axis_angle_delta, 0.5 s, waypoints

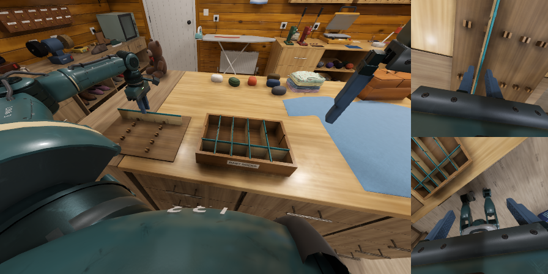R 350 -97 330, 0 0 -100, 0 -100 0, 110. L 415 572 83, 0 0 -100, -93 -37 1, 24. Base. Head 32 46. Camera 98 42 457, 59 36 -72, 52 -85 0

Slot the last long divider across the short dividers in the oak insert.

right position: 0.0 0.0 0.0
left position: 0.0 -0.1 -2.9; gripper: 1.8
base: 0.0 0.0 0.0
